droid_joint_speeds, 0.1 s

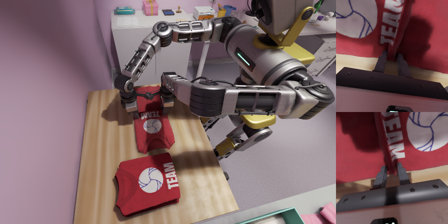R joints 87 15 -112 60 105 -74 -134, 520 -103 817, -13 1 -99, 6 100 0, 27. L joints 95 -8 -119 85 -88 61 89, 378 -93 816, 9 -1 -100, -7 -100 0, 27. Torso joints 393. Base. Camera 532 403 1455, -21 -59 -78, -96 28 5

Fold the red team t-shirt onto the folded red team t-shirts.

[0.00, 0.00, 0.00, -0.02, 0.00, 0.00, -0.02, 0.78, 0.00, -0.05, -0.01, -0.03, -0.01, 0.03, 0.02, 0.78, 0.000, 0.000, 0.000, 0.00]
